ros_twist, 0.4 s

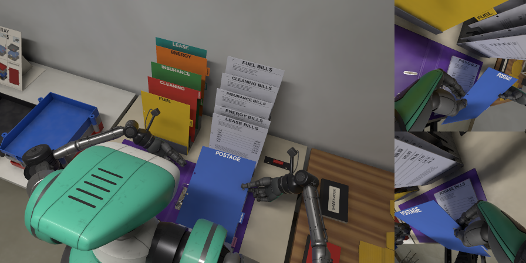R 401 -248 178, -32 92 -22, 35 -10 -93, 0, tips 15 40 123, 23 50 126, 6 51 124, -9 40 59, -20 37 55. L 410 -5 187, -34 -94 -8, -48 10 87, 5, tips 16 -37 124, 19 -57 125, 6 -56 125, -10 -41 58, -21 -37 56. Base. Camera -153 -252 1137, 59 20 -78, 35 -94 2

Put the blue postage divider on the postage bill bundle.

right_twist: {linear: {x: 0.003, y: -0.054, z: -0.100}, angular: {x: 0.07, y: 0.65, z: 0.03}}
right_gripper: {position: 0.000}
right_thumb: {thumb_x: 0.000, thumb_y: 0.000, thumb_z: 0.000}
right_index: {index_x: 0.000, index_y: 0.000, index_z: 0.000}
right_middle: {middle_x: 0.000, middle_y: 0.000, middle_z: 0.000}
right_ring: {ring_x: 0.000, ring_y: 0.000, ring_z: 0.000}
right_little: {little_x: 0.000, little_y: 0.000, little_z: 0.000}
left_twist: {linear: {x: -0.012, y: 0.179, z: 0.041}, angular: {x: 0.00, y: 0.00, z: 0.00}}
left_gripper: {position: 0.007}
left_thumb: {thumb_x: 0.000, thumb_y: 0.003, thumb_z: 0.000}
left_index: {index_x: 0.008, index_y: 0.000, index_z: 0.000}
left_middle: {middle_x: 0.000, middle_y: -0.003, middle_z: 0.000}
left_ring: {ring_x: 0.000, ring_y: 0.003, ring_z: 0.013}
left_little: {little_x: -0.002, little_y: -0.002, little_z: 0.002}
cmd_vel: {linear: {x: 0.000, y: 0.000}, angular: {z: 0.000}}
